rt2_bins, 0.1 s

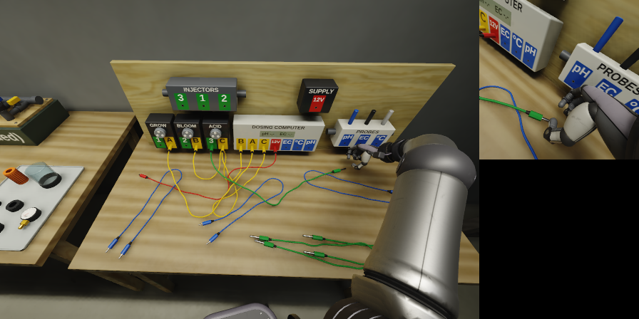R 506 -519 59, 5 38 -93, 99 -14 0, 14, tips 14 20 91, 14 58 91, 5 36 63, -9 34 55. Base. Head -12 48. Camera 129 -20 602, 66 -14 -74, -21 -98 0

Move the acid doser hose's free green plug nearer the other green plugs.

0 128 128 128 128 128 128 209 128 128 128 128 128 128 128 128 128 128 128 128 128 128 128 128 128
